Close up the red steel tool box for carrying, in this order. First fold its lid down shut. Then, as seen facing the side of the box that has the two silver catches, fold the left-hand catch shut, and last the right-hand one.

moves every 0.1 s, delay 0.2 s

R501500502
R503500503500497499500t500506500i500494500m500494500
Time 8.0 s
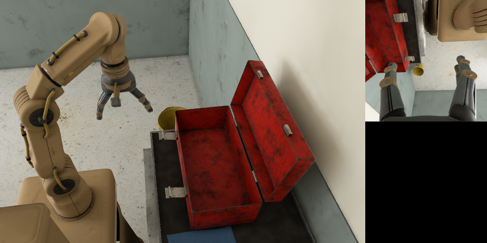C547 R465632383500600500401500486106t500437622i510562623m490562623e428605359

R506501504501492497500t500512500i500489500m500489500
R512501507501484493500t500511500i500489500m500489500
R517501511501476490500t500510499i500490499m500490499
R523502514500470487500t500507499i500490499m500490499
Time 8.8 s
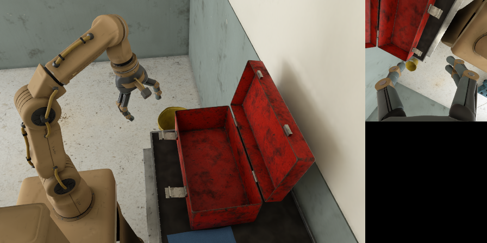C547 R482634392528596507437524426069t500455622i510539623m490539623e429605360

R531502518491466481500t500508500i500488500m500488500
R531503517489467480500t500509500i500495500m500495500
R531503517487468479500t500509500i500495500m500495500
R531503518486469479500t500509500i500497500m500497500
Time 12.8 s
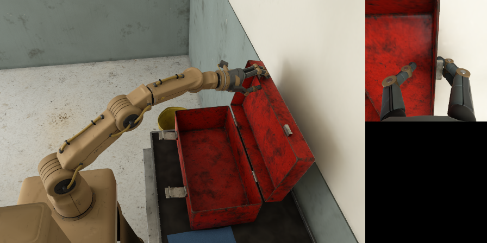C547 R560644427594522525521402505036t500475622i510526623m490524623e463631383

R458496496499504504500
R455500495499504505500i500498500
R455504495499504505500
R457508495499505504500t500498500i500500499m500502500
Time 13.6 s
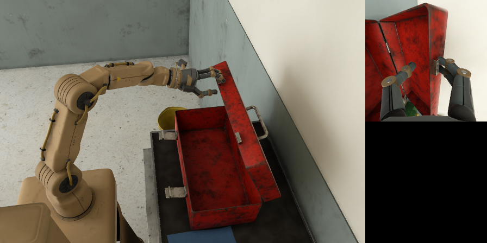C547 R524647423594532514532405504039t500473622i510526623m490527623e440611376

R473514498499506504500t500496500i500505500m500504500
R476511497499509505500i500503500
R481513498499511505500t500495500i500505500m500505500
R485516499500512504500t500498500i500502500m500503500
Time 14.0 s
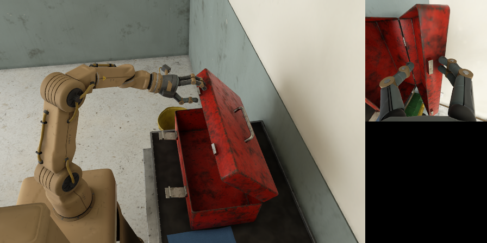C547 R510653421592538503538408501050t500467622i510531623m490531623e435610376

R486521499500513504500t500495500i500505500m500506500
R487525498500513503500
R488527498500513503500
R489528498500513504500
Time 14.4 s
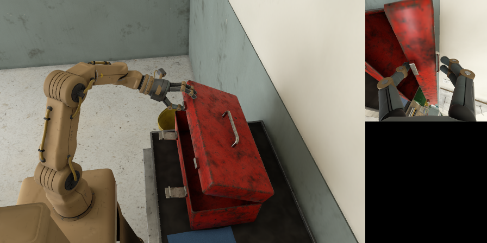C547 R505662420590542488542409494060t500461622i510535623m490535623e435613384

R491528499501512504500
R494526499501510504500t500502500
R497522499501508503500t500503500
R498518499501507503500t500504500
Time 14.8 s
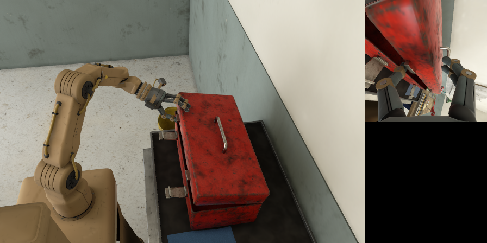C547 R500674419584547472544412485063t500459622i510536623m490537623e437620392

R499513500501505502500t500505500
R500509500500503501500
R500505500500502501500t500505500
R501503500
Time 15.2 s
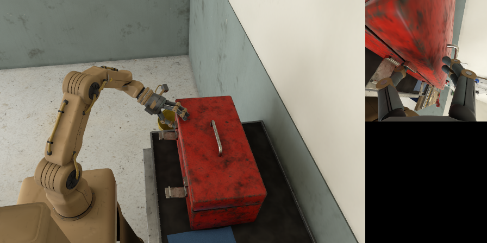C547 R499681418580549466545413481062t500461622i510536623m490537623e438624396

R501503500
R501503501500501500500t500504500
R501502501
R501502500
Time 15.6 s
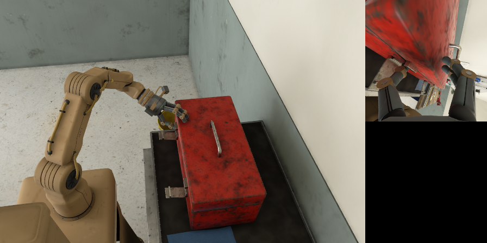C547 R499682418579549464545413480060t500462622i510536623m490537623e439625397

hold
Rt500503501
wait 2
R496499499502503501500
R490498497504507503500
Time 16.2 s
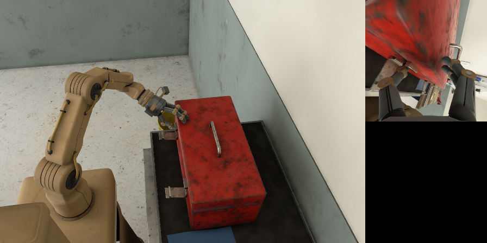C547 R499682418579550464545413480059t500463623i510536623m490537623e439625397

R481499495505511504500
R473501493507514504500t500500499
R470506492508515505500t500498499
R471511492507516505500t500497499
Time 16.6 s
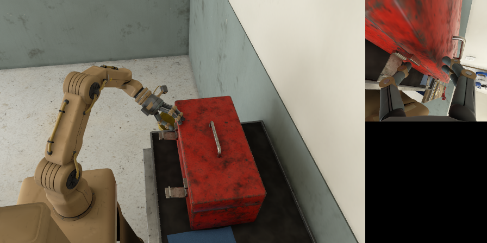C547 R491682416571557457545418466057t500465623i510536623m490537623e436624396

R481517494507516505500
R493522496507515505500
R500521498506512505500
R501517499504508503500
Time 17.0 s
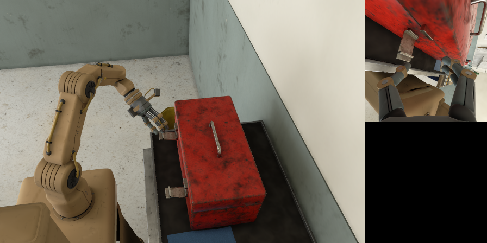C547 R482688413557565450541425449060t500463622i510536623m490537623e436625398

R501510500502504501500
R500503500
hold
hold
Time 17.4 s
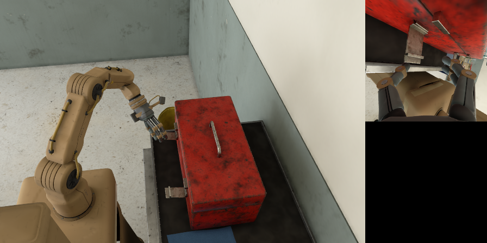C547 R482694412550570448538429441060t500462622i510536623m490537623e438628399

R504496501
R507491501500499501500
R508485501500498501500
R509479501500497501500
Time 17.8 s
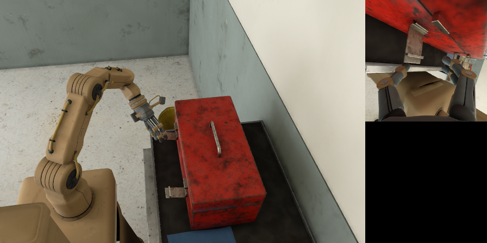C547 R483693413550570448538429441060t500462622i510536623m490537623e439627398

R512477502501496502500
R516477502501495504500
R520481502502493506500
R521485502504492508500
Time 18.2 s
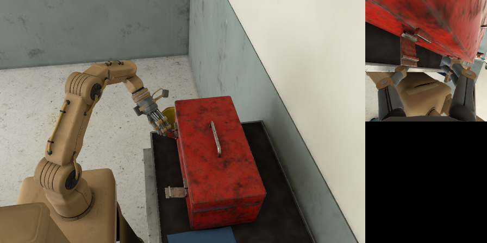C547 R488683413550573453545432442061t500461622i510536623m490537623e440623394

R518491501505492509500t500502500
R515496500505493510500t500502501
R512499500505494511500
R508502500506495510500
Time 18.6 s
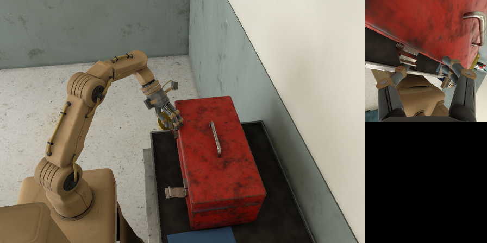C547 R495678413545581462559442444061t500462622i510536623m490537623e444621390

R505507501504497506500
R503510501501500502500t500499499i500498500m500498500
R503509502500503500500t500506499i500493500m500494500
R504508502499506500500t500516497i500484499m500485499
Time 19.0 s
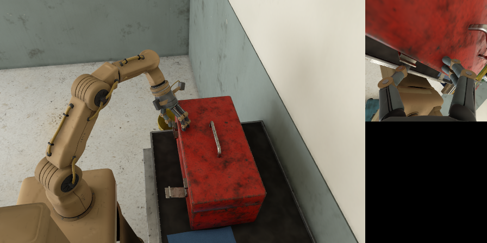C547 R498680414537588470568453444062t500463623i510539622m490539622e446621388

R504508501500507501500t500526494i500476497m500476497
R504507501500506501500t500525494i500475497m500475497
R504507501t500518497i500479499m500479499
Rt500511499i500484500m500485500
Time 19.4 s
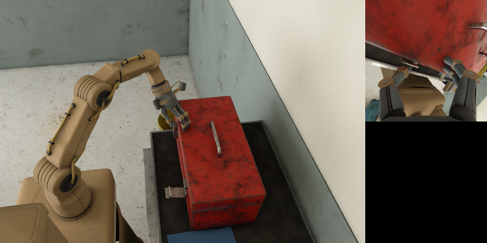C547 R498680414536587466563450441057t500468622i510539622m490539622e448624391

R505507501502502502500t500505499i500489500m500489500
Rt500500501i500493501m500493501
R504506500t500501500
R501500499501497502500t500499500i500495501m500495501
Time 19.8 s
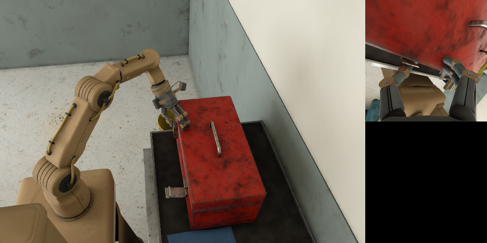C547 R498680414536587465563450440057t500467622i510538622m490538622e448624391

R497493496501494501500t500498500i500497501m500497501
R492487484501498500500t500497500i500500501m500499500
R488486471499502498500t500497500i500502500m500502500
R488490462497504496500
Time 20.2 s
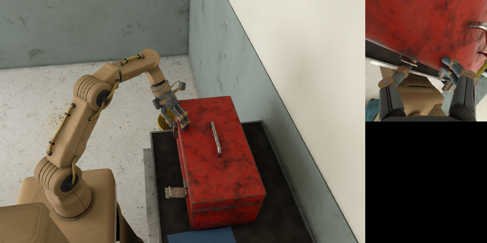C547 R497678412538587468566450444055t500465622i510535623m490535623e445619386

R489495456496506495500
R492500453496506496500
R494504452496506496500
R496507453495506495500
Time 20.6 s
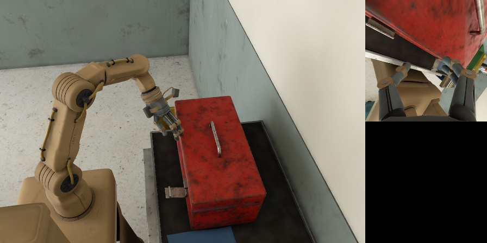C547 R492674392541583462558444441060t500463622i510537623m490537623e438609374

R496510454495506495500
R497515455495506495500
R498520456495506495500
R499526463496506496500
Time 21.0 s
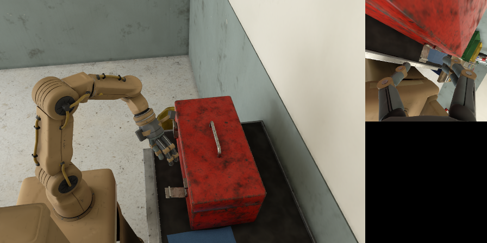C547 R489679370543577453549437440060t500463622i510537623m490537623e433606366

R499531473496505496500
R500529485496504496500
R501523494498503497500
R500513499
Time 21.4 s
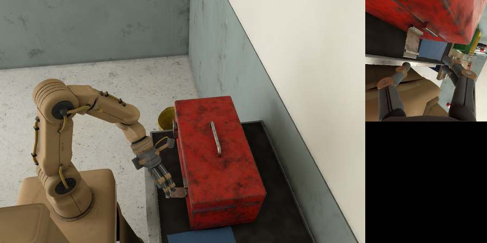C547 R489690358544572447541431441060t500463622i510537623m490537623e439608368

hold
R500500501
hold
hold
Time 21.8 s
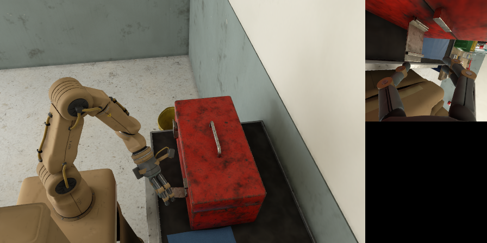C547 R489694357544571445539430440060t500463622i510537623m490537623e441609370

hold
R501500501
R502500501
hold
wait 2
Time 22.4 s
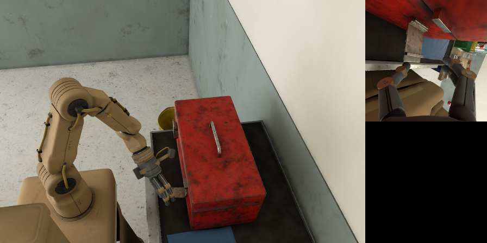C547 R489694357544571445539430440060t500463622i510537623m490537623e441609370

R505496502
R509491503499500500500
R509485502499499500500
R509480502500497501500
R513478503501495502500
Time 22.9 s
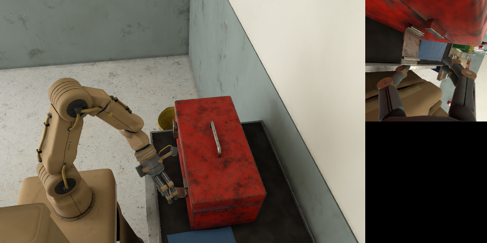C547 R492690357544571445539429441061t500462622i510537623m490537623e440609368

R516478503502493503500
R519481503503492505500
R520485502504491507500
R518491501505490508500
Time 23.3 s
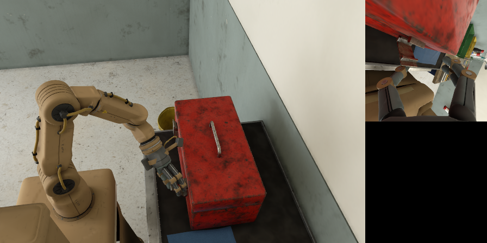C547 R498681358545575452549434443061t500462622i510537623m490537623e436606363

R515496501506491509500
R511499501507493510500
R508502501507494509500
R505506501504496505500
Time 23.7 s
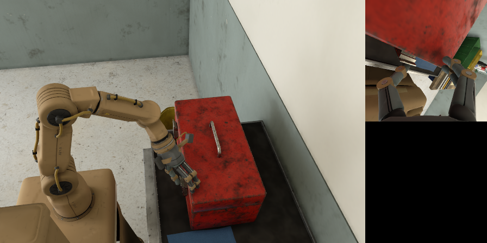C547 R505679358539585466564448444061t500462622i510537623m490537623e438607361

R503509502501499502500i500498500m500498500
R503509503500503500500t500509500i500493500m500493500
R505508502499505500500t500519497i500483499m500483499
R505507502499506501500t500528493i500475497m500474497
